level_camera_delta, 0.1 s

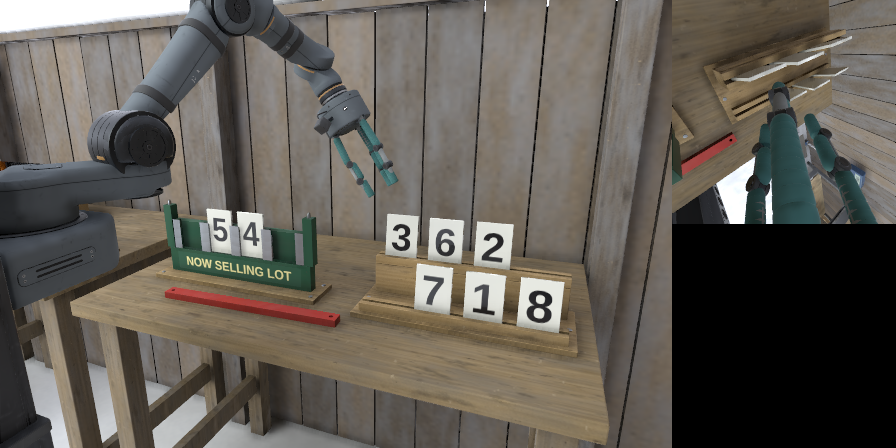R 97 195 999, 48 85 -22, 88 -45 16, 54. Base. Camera 462, -1 27 96, 100 2 0

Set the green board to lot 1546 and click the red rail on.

R563501484500500498500 B500500500
